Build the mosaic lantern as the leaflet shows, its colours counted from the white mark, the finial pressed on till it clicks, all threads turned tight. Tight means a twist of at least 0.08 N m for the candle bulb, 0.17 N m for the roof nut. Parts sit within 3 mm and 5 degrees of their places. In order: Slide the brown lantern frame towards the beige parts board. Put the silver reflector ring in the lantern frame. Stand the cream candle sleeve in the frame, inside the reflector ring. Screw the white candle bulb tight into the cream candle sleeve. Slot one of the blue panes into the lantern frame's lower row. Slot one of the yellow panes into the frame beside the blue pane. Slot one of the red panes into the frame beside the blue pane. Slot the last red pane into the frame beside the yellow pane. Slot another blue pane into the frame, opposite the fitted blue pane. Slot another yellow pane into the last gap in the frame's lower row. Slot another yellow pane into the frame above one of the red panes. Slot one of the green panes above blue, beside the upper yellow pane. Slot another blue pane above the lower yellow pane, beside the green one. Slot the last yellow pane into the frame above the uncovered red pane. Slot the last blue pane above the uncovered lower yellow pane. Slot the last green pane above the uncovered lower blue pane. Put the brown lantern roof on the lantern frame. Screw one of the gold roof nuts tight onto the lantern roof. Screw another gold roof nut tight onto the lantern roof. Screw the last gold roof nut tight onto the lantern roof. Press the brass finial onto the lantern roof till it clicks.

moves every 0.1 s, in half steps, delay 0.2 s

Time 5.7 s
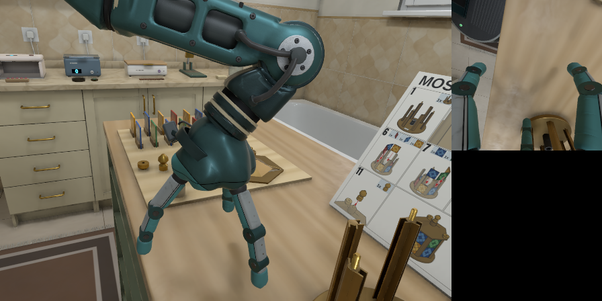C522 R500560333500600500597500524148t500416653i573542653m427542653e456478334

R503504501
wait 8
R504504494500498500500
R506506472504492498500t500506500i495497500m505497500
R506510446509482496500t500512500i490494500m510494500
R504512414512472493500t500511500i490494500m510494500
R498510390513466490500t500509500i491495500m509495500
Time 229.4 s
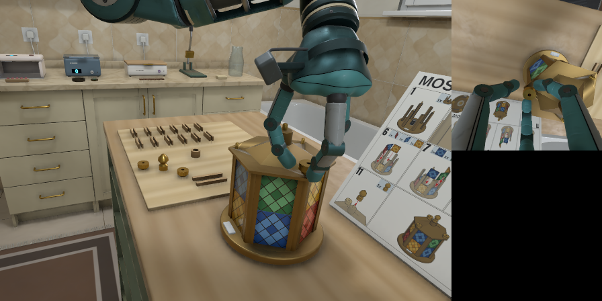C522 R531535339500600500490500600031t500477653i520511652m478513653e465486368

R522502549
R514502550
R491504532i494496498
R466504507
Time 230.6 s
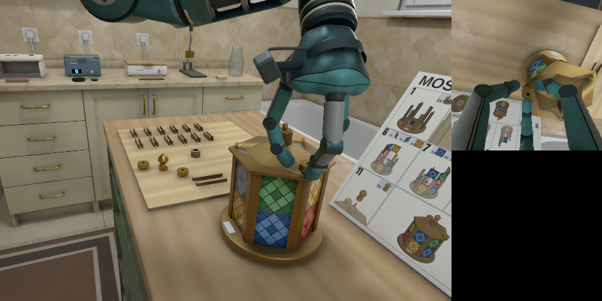C522 R531535340500600500490500600031t500477652i520512652m478512653e465486368

R521498550
R515500552
R491504532i493496498m499500500
R466506507i497498499
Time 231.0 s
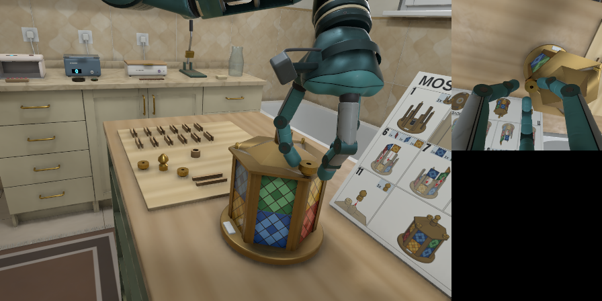C522 R534534346500600500490500600032t500476652i522513653m480511653e468483371

R449506493i499500500
R449508486t500504499
R477506477t500506499
R512500467
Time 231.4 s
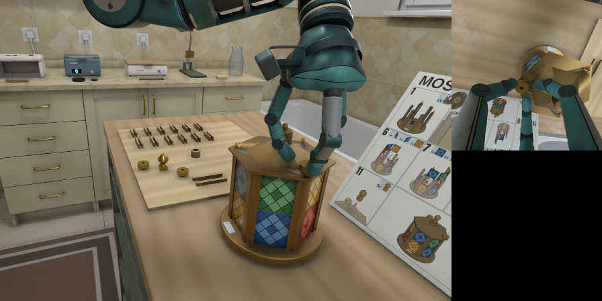C522 R527535345500600500490500600031t500475653i520511653m480512653e461491372

R533502458t500501500
R535504464t500499500m505497498
R529504492
R524500527
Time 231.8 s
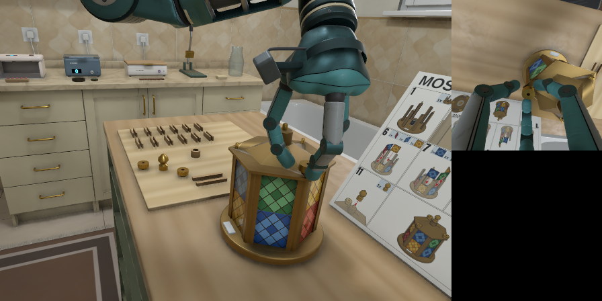C522 R531535339499600500490500600031t500477652i520511653m478513653e465486368

R521500550m501500500
R514500550i495497498
R491502532i493496497m499500500
R466504507i497498498
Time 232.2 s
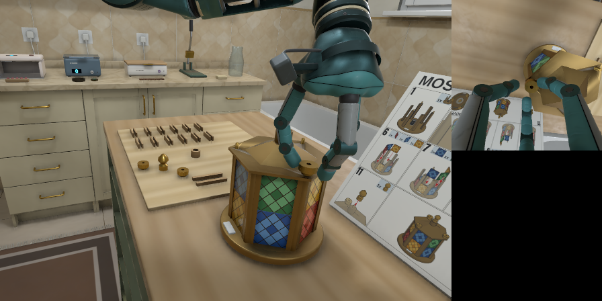C522 R534534346500600500490500600031t500476652i522513653m480511652e468483371

R449506493i499500500
R449508486t500504499
R477506477t500505499i501501501
R512502467
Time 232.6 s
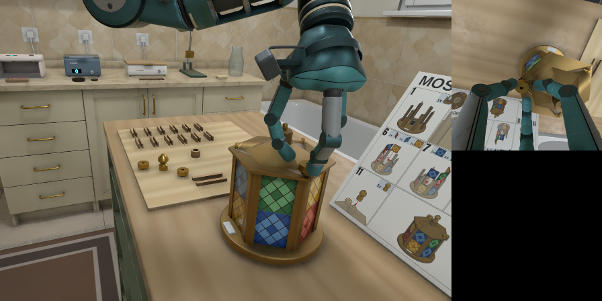C522 R527535345500600500490500600031t500475653i520511652m480512652e461491372

R533502458
R536506466t500499500m505497499
R530504494t500499500
R524500527m502499500
